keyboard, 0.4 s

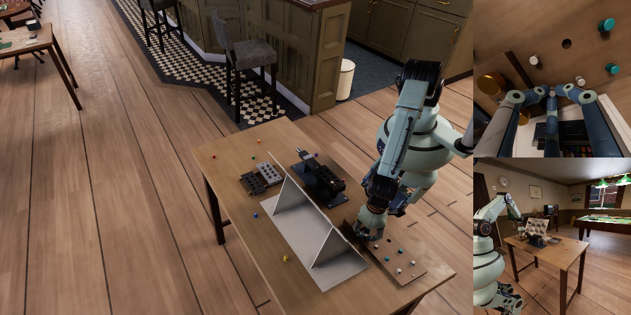R 386 972 626, 0 100 0, -49 0 -87, 10, tips 0 -13 147, 12 7 147, -11 7 147. Base. Camera 1003, -5 67 74, 100 8 0

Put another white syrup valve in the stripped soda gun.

> x10 thumb 0 6 -3 index -9 -5 -5 middle 9 -5 -5
